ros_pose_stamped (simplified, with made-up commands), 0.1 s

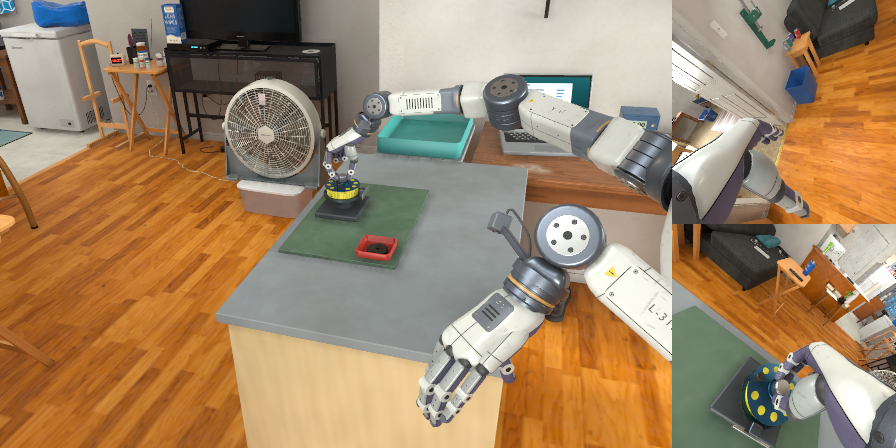R 441 -850 116, 0 1 -100, 80 -59 0, 19, tips 13 28 124, 24 60 124, 6 64 125, -10 40 60, -21 40 54. L 623 48 219, 0 0 -100, -100 0 0, 96, tips 15 12 123, 21 -106 124, 4 -106 125, -13 -107 122, -28 -104 102. Base. Camera 940 478 729, -30 -83 -47, -93 36 -4
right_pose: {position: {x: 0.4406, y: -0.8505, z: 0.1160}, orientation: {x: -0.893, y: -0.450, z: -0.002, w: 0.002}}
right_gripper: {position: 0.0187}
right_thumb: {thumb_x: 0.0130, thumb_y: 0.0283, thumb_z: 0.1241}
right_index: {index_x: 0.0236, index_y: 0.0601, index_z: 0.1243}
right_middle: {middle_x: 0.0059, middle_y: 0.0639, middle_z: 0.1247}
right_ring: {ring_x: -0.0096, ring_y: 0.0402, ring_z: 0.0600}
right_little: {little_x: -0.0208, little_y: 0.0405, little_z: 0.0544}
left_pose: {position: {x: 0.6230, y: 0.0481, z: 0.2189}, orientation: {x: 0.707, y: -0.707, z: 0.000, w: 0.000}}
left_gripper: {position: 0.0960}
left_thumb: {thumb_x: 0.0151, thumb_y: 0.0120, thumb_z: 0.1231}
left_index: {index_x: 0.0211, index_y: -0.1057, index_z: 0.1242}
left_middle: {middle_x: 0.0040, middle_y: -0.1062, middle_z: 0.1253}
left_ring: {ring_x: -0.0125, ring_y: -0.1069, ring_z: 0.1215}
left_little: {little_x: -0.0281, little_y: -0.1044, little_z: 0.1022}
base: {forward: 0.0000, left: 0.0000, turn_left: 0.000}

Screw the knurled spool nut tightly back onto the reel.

right_pose: {position: {x: 0.4406, y: -0.8520, z: 0.1170}, orientation: {x: -0.932, y: -0.362, z: -0.003, w: -0.002}}
right_gripper: {position: 0.0035}
right_thumb: {thumb_x: 0.0190, thumb_y: 0.0623, thumb_z: 0.1101}
right_index: {index_x: 0.0213, index_y: 0.0478, index_z: 0.1190}
right_middle: {middle_x: 0.0053, middle_y: 0.0491, middle_z: 0.1179}
right_ring: {ring_x: -0.0096, ring_y: 0.0412, ring_z: 0.0570}
right_little: {little_x: -0.0208, little_y: 0.0405, little_z: 0.0524}
left_pose: {position: {x: 0.6230, y: 0.0479, z: 0.2189}, orientation: {x: 0.707, y: -0.707, z: 0.000, w: 0.000}}
base: {forward: 0.0001, left: 0.0000, turn_left: 0.000}
